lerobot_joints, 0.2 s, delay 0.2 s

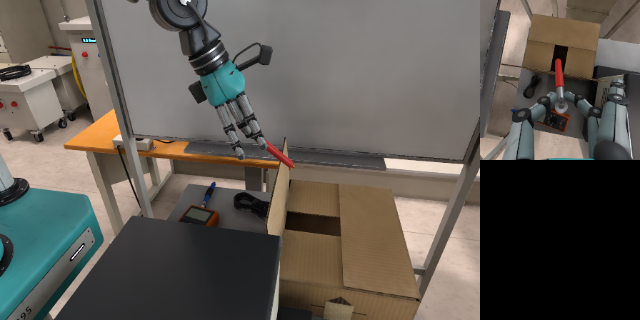R joints -47 21 118 15 18 116, 403 299 1016, 43 10 -90, 23 -97 0, 8, tips 0 -11 121, 19 75 118, 0 11 122, -19 75 118. Camera 509 -192 1270, -21 82 -53, 97 23 -4
{"j1.pos": -46.9, "j2.pos": 21.3, "j3.pos": 118.3, "j4.pos": 15.0, "j5.pos": 17.7, "j6.pos": 116.1, "grip.pos": 7, "thumb_x.pos": 0.0, "thumb_y.pos": -11.1, "thumb_z.pos": 120.9, "index_x.pos": 19.3, "index_y.pos": 74.7, "index_z.pos": 117.7, "middle_x.pos": 0.0, "middle_y.pos": 11.4, "middle_z.pos": 122.3, "ring_x.pos": -19.3, "ring_y.pos": 74.7, "ring_z.pos": 117.7}

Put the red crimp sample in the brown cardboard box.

{"j1.pos": -42.5, "j2.pos": 32.3, "j3.pos": 108.5, "j4.pos": 14.7, "j5.pos": 18.1, "j6.pos": 117.8, "grip.pos": 0, "thumb_x.pos": 0.0, "thumb_y.pos": 8.0, "thumb_z.pos": 110.9, "index_x.pos": 19.3, "index_y.pos": 75.0, "index_z.pos": 117.7, "middle_x.pos": 0.0, "middle_y.pos": -18.1, "middle_z.pos": 103.9, "ring_x.pos": -19.3, "ring_y.pos": 74.9, "ring_z.pos": 117.7}
